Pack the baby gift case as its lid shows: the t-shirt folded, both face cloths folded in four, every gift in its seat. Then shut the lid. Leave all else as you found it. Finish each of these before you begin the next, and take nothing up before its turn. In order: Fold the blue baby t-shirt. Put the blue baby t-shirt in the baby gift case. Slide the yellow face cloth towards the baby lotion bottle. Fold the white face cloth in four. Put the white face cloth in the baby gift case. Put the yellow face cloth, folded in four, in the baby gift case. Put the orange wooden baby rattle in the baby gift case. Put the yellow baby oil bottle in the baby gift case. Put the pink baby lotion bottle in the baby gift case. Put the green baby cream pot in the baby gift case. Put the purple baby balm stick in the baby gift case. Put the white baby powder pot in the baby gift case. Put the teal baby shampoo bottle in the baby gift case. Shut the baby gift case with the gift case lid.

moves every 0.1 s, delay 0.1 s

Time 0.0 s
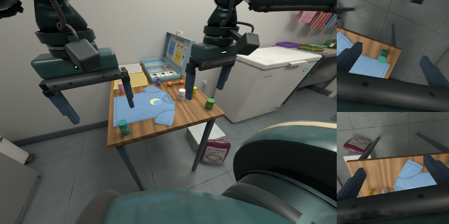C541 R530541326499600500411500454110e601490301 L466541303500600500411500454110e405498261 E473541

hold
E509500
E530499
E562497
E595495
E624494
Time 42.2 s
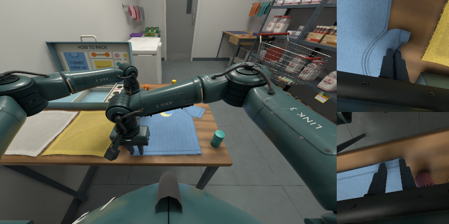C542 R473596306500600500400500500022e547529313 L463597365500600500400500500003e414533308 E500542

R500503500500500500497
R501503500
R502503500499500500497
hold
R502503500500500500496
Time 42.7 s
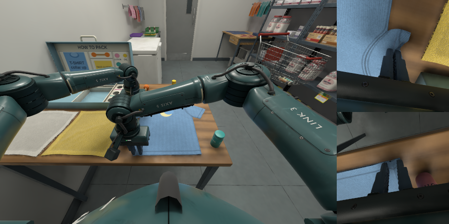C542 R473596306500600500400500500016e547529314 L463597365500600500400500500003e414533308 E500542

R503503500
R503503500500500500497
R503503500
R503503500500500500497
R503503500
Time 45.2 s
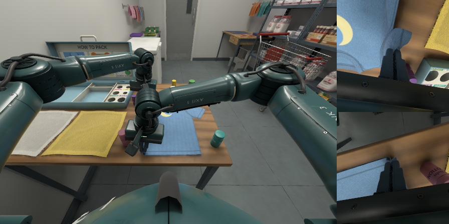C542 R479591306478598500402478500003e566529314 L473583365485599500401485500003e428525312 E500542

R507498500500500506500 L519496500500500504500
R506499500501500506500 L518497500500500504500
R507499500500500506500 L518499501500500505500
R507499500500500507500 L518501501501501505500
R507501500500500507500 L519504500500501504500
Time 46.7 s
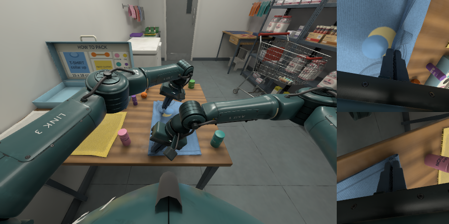C542 R488593307445584500416445500003e594541307 L498591366460592500408460500003e468533312 E500542

R501502500500500502500 L502505500500500502500
R500501500
hold
L499500500
hold
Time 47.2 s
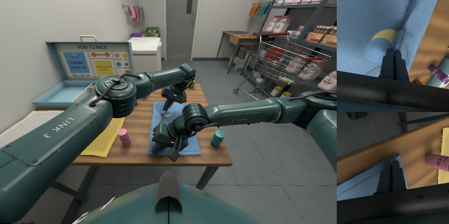C542 R489593307443582500418443500003e595543306 L499594366458591500409458500003e471535311 E500542

hold
hold
R501499500500500499510 L501500500500500498510
R502498500500500497500 L502500500500500496512
R504498499500500494500 L504500501500500494500
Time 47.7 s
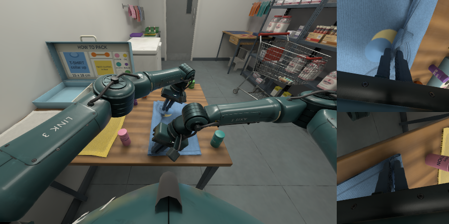C542 R489593307444583500417444500012e595542306 L499594366459591500409459500015e470535311 E500542

R506498500500500491505 L507501500500500492505
R508498500500500489500 L508501500500500490500
R509499500500499488503 L509501500500500490504
R510500500500500487500 L510501500500500490500
R510501500500500487500 L511502500500501490503
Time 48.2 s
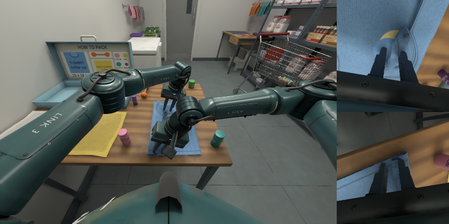C542 R493593307460592500408460500021e591537309 L503594366474597500403474500024e464533313 E500542

R510501500500500488500 L511502500502501490500
R510501500500500489500 L512501500504500491500
R510500500500500489500 L512499500505500493500
R510497500499500490503e490485502 L513497500506501494503
R510490500500500490500e491482501 L511490499507501494500
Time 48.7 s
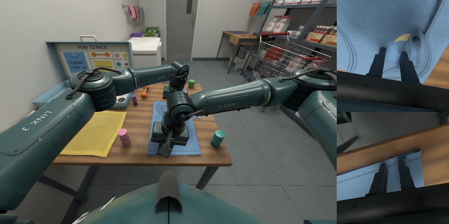C542 R498593306481598500402481500021e584531311 L509594366490599506401490500030e458533314 E500542

R509482500500500490500 L507481498506500495500
R506475500500500491500 L503475497505500495500
R505472500500500492500 L501473497505500496500
R504478500500500494500 L500478497503500497500
R502486500500500496500 L500485498502501498500
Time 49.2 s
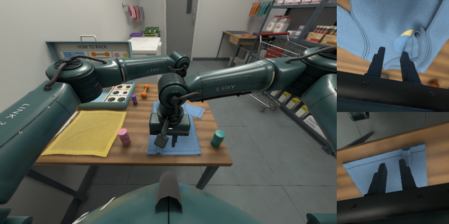C542 R503581306497600500400497500024e580521311 L512583364499599517400499500030e450527314 E500542

R501493500 L500493499
R500497500500500499500
hold
hold
L495502501499500500496
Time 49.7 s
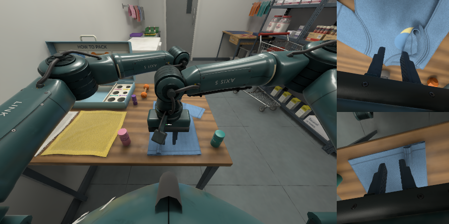C542 R503579306500600500400500500024e578518311 L512580364500598518400500501030e448525314 E500542

L489504501497500500486
L480506502494499500500
L474507502493499500487
L470508502492500500500
L469510502492500500492
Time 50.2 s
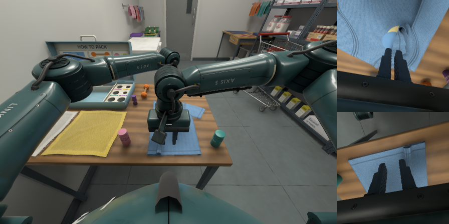C542 R503579306500600500400500500024e578518311 L503583365500600509400500500005e443526314 E500542

L472512502493500500500
L476514501495500500500
L483515501
L488516501
L493515500
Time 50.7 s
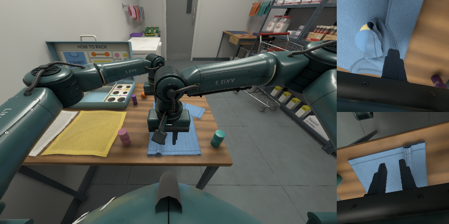C542 R503579306500600500400500500024e578518311 L490590366500600500400500500000e435531314 E500542

L496513500
L500510500
L503508500
L506505500
L508503500
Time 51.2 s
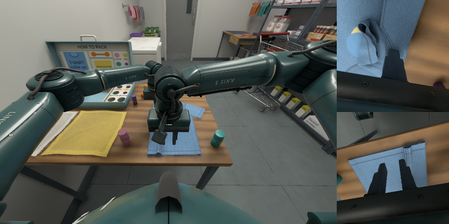C542 R503579306500600500400500500024e578518311 L490595366500600500400500500000e434534314 E500542

L510501500
L512500500
L514500500
L514500500
L514500500
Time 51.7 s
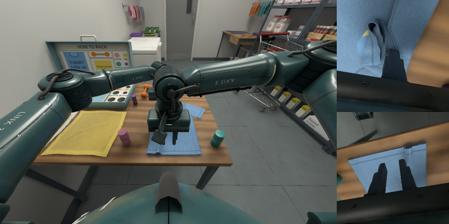C542 R503579306500600500400500500024e578518311 L496596366500600500400500500000e439534315 E500542

L514500500
L514500500
L514500500
L514500500
L514500500501500500500
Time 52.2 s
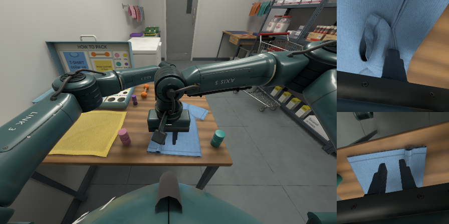C542 R503579306500600500400500500024e578518311 L503596366500600500400500500000e447535315 E500542

L514500500502500500500
L514500500503500500500
L514500501
L513500501502500500500
L513500500502500500500
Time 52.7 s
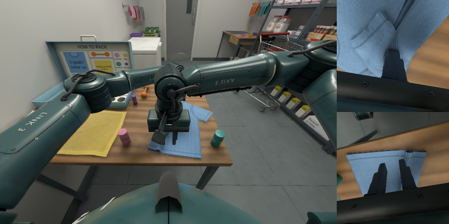C542 R503579306500600500400500500024e578518311 L510596366500600503400500500000e453535315 E500542

L513499500503500500500
L513495500503500500500
L511490499503500500500
L508483497504500500500e499484499
L506477496505500500500e496482500
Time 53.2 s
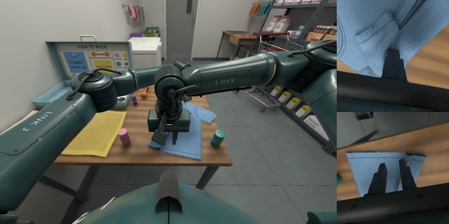C542 R503579306500600500400500500024e578518311 L517593365500600509400500500000e458534314 E500542

L504475497505500500500
L504477497504500500500
L502482498503500500500
L501488499502500500500
L501495499
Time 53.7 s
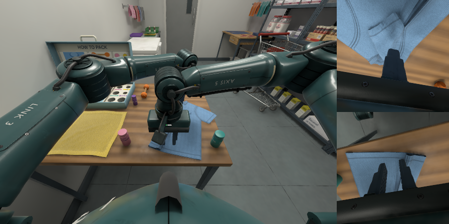C542 R503579306500600500400500500024e578518311 L519582364500599516400500500000e456526314 E500542

L501498500
hold
hold
L497502500
L493504501498502500500
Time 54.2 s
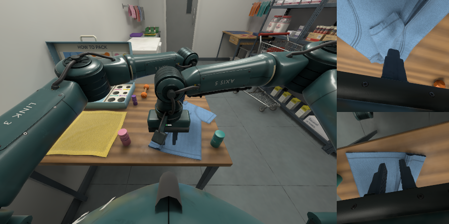C542 R503579306500600500400500500024e578518311 L519581364500599517400500500000e456525313 E500542

L488507502495503500500
L485510503493504500500
L482515503493505500500
L482518502493505500500
L485518502493504500500
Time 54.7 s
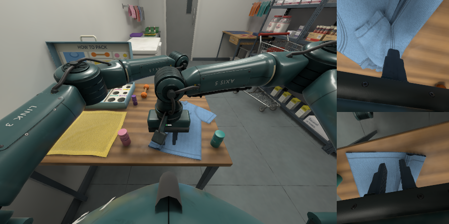C542 R503579306500600500400500500024e578518311 L512586365501600507400500507000e453528314 E500542

L489516502495502500500
L494512501497501501500
L497509500
L500505500500501500500
hold
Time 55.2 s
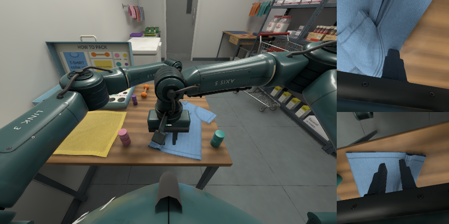C542 R503579306500600500400500500024e578518311 L508593365500600500401500510000e452533315 E500542

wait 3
L500501500
L500502500
L500503499
L500504500
L500505500
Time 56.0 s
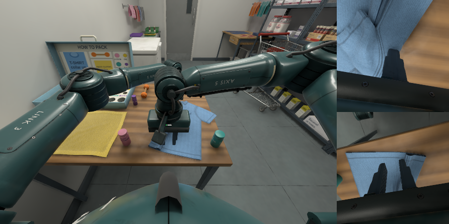C542 R503579306500600500400500500024e578518311 L508594365500600500401500510000e452534315 E500542

L500504500
L500504500
L500504500
L500504500
L500504500
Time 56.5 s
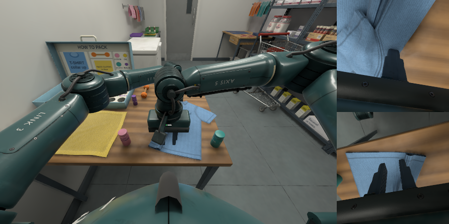C542 R503579306500600500400500500024e578518311 L508596366500600500401500510000e452535315 E500542

L500505500
L500500500
L500499500
hold
hold
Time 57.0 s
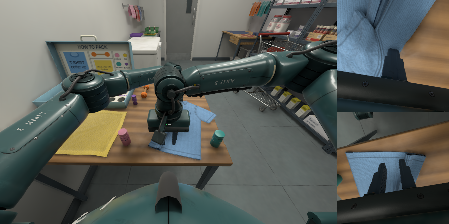C542 R503579306500600500400500500024e578518311 L508597365500600500401500510000e452535315 E500542

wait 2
L499501500
L498501500500499500500
L496501500
L494501500500498500500
L492501500500497500500
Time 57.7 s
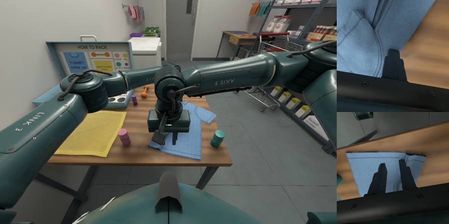C542 R503579306500600500400500500024e578518311 L507597365500600500400500509000e451535315 E500542

L490501500500497500500
L488501500500497500500
L488501500500496500500
L488501500500496500500
L488501501500496501500
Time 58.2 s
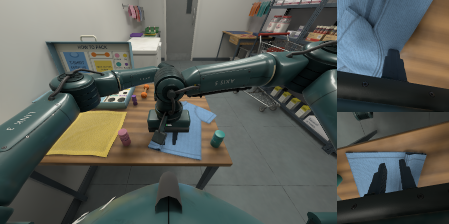C542 R503579306500600500400500500024e578518311 L501597365501600501400501503000e445535315 E500542

L488501501500496501500
L488501500500497500500
L488501500500497500500
L488501500500496500500
L488501500499496500500
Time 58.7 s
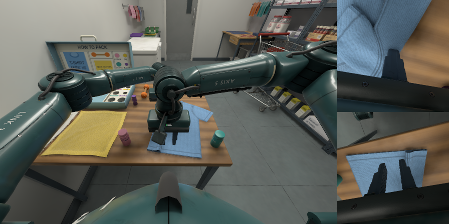C542 R503579306500600500400500500024e578518311 L495597365500600501400500496000e440534315 E500542

L488501500499496500500
L488501500500496500500
L488501500500497500500
L489502500500497500500
L490502500500497500500
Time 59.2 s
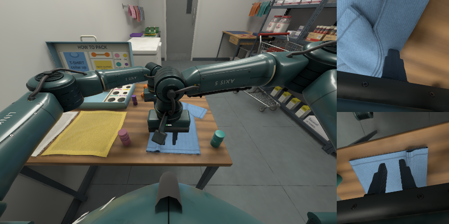C542 R503579306500600500400500500024e578518311 L488597365500600500401500489000e434534314 E500542

L492501500500497501500
L494501500
L496501500500499500500
hold
hold
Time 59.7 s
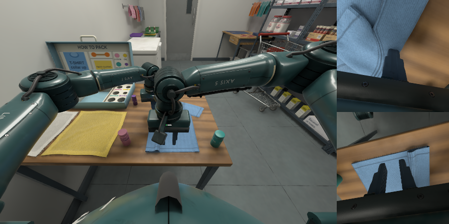C542 R503579306500600500400500500024e578518311 L485597365500600500401500486000e431534313 E500542

hold
R504499501 L500498500
R508499501 L500495500
R514498502 L500489501
R519497504 L500483500
R526496507500501500500 L499479497
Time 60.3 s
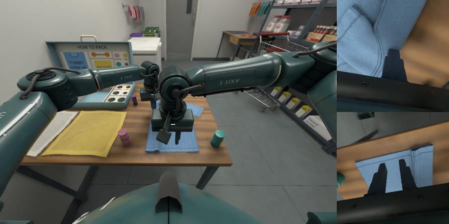C542 R506579307500600500400500500024e581518310 L485595365500600500401500486000e431533313 E500542

R530496510500502500500 L498478493500501500510
R532496514500503500500 L497479489500501500506
R531496518500505499500 L497481484500501500508
R530496522500506499500 L495485478499502500500
R528497525500507500500 L494489474499502500503
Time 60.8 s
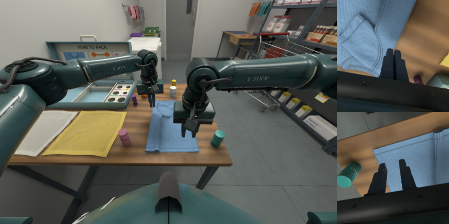C542 R522576313500600500400500505024e596519304 L484584361500600501401500487006e426527312 E500542

R528498527500508500500 L494492472500502500500
R527498528500509499500e513500491 L495493471500502500503
R525499529500509499500e510500493 L497493469499502500500
R522500530500509500500e506501496 L499494469499503500503
R518501531500509500500 L504496468
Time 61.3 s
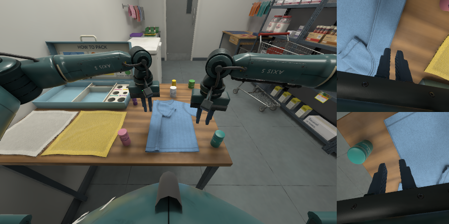C542 R536575328500600500402500520024e605520299 L481579346500600500400500491011e416524308 E500542

R514503531500510499500 L508497468500502500504
R510505532500510499500 L512498468500503500500
R507506533501510500500 L516499467499503500500
R505506532501510500500 L520500467499503500500
R503507531500509499500 L523501469500503500504e515494505
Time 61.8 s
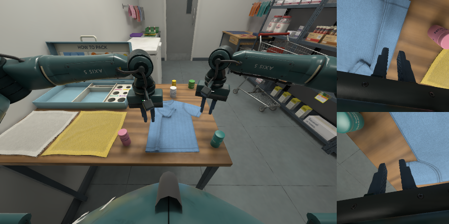C542 R543577345500600500407500537024e603523301 L486577328500600500400500496018e413522307 E500542

R502507527500508499500 L525502474500502500500e518493506
R501508523501506500500 L527503478499501500500
R501508519501505500500 L530504483499501500500
R500509515501504500500 L534505487
R499509511 L536506492
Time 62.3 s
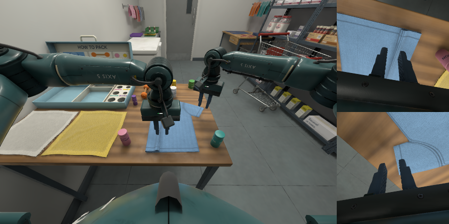C542 R543580359500600499413500549024e596525305 L500578315499600500400499500022e424520310 E500542

R498509508500501500500 L537507495
R498508507500501500500 L536507496
R499508507500501500500 L534507497
R499507506500501500500 L529506497
R499506504 L523504498
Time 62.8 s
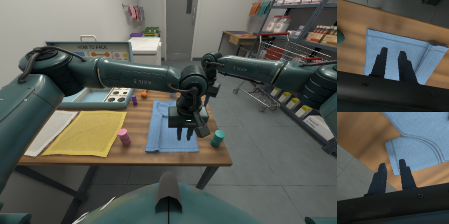C542 R543585364500600500415500552024e592527308 L519582311499600500400499500022e444522314 E500542

R499503503501501500500 L516503499
R499502502 L510502499
L505501499
hold
hold
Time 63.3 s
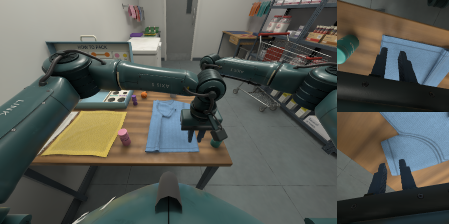C542 R542587365500600500415500553024e591529308 L527583311500600500400500500022e452523314 E500542

hold
R500502501 L500503500
R500504501500499500500 L501507500
R500508501 L503513500
R499511501500498500500 L504517500501501500500
R499512501 L504519500
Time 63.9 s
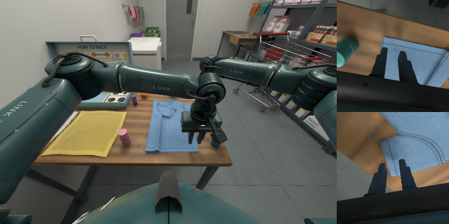C542 R542588366500600500415500552024e591529308 L527586310500600500400500500022e452525314 E500542

R499512501500498500500 L504519500
R500509502 L503515500
R500506501500499500500 L502509500
L501504500
R500501500
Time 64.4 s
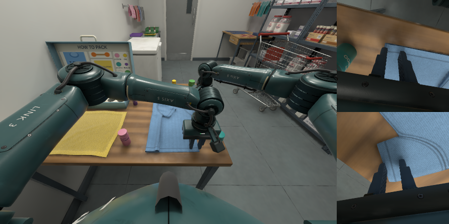C542 R542594366500600500413500550024e590532309 L529594310500600500400500501022e454529314 E500542

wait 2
L500500500
R500501500 L500501500
R500502500 L500502500
R500502500 L500502500
R500502500 L500502500
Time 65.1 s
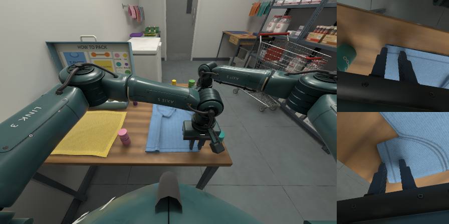C542 R542594366500600500413500550024e590532309 L529595310500600501400500501022e455529314 E500542

R500502500 L500502500
R500503500 L500503500
R500502500500500500497 L500503500
R500502500500500500496 L500502500
R500503500500500500509 L500502500
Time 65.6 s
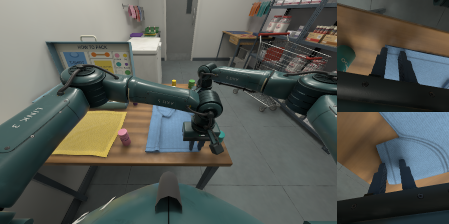C542 R542595366500600500413500550021e590533309 L529597310500600501400500501022e455530314 E500542

R500504500 L500502500
R500500500 L500499500
hold
hold
hold
hold
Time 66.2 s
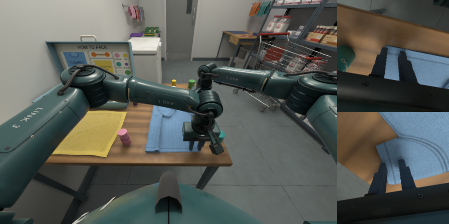C542 R542595366500600500413500550023e590533309 L529597310500600501400500501022e455530314 E500542

hold
R500501500 L500501500
R500502500 L500502500
R500503500 L500503500
L500504500
L500504500
R500504500 L500504500
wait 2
